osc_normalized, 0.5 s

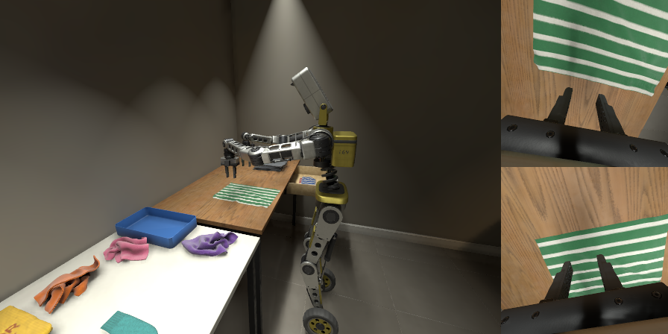R 559 -178 994, 0 3 -100, -100 7 0, 41. L 574 67 990, -1 -1 -100, -100 8 1, 40. Base. Camera 42 1211 1430, 32 -90 -29, -95 -32 -3

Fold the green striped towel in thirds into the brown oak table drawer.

[0.131, -0.006, 0.014, -0.030, 0.005, -0.007, 0.25, 0.127, -0.009, 0.033, 0.000, 0.000, 0.000, 0.27, 0.000, 0.000, 0.000]
